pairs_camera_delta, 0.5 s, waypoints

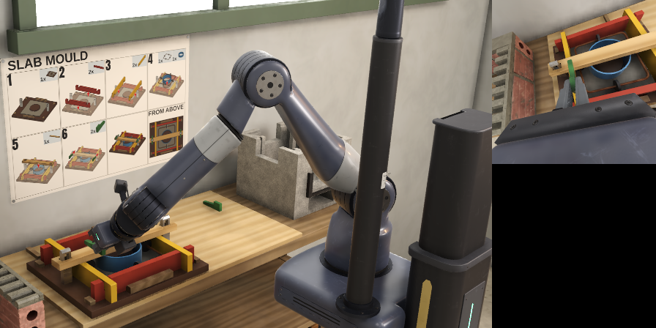R -315 180 1581, -53 42 73, 72 -23 65, 9. Base. Camera 879, 4 -93 -35

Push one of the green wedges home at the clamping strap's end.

position x=-30 y=+35 z=-16 rotation rx=-0.1 ry=-0.6 rz=+0.3 grip=-9 | base forward=+0 left=+0 turn_left=+0.0
